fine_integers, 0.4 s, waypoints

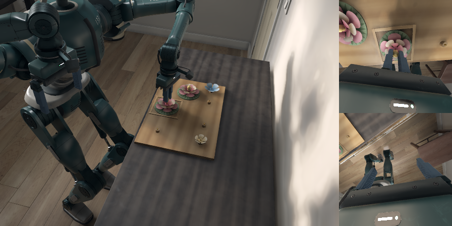R 293 -296 332, 0 0 -100, 0 -100 0, 110. L 379 143 68, 1 0 -100, -4 -100 0, 15. Base. Camera 814 -706 832, -33 67 -67, 87 49 5
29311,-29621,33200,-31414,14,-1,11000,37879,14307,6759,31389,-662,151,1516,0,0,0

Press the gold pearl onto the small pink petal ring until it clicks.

29302,-29624,33199,-31416,15,-5,11000,37826,14308,6378,31385,-665,143,13,-6,3,1
